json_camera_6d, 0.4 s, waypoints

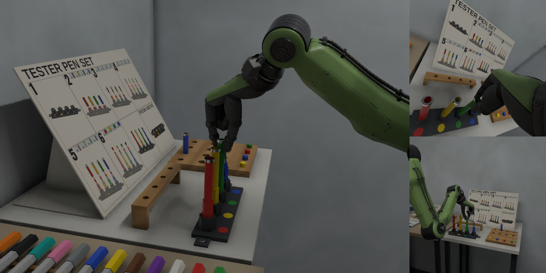R 33 11 694, -5 94 33, -71 -27 65, 2, tips 15 34 125, 17 59 126, 7 44 75, -10 41 66. Camera 1208, 3 -95 -31
{"arm": {"position": [0.033, 0.011, 0.694], "rotation": [-0.704, 0.202, -0.681, -0.708, -0.267, 0.654], "gripper": 0.002, "thumb": [0.015, 0.034, 0.125], "index": [0.017, 0.059, 0.126], "middle": [0.007, 0.044, 0.075], "ring": [-0.010, 0.041, 0.066]}}

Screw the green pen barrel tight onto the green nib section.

{"arm": {"position": [0.033, 0.011, 0.694], "rotation": [-0.704, 0.201, -0.682, -0.709, -0.266, 0.653], "gripper": 0.009, "thumb": [0.014, 0.030, 0.125], "index": [0.016, 0.063, 0.126], "middle": [0.007, 0.044, 0.074], "ring": [-0.010, 0.041, 0.066]}}
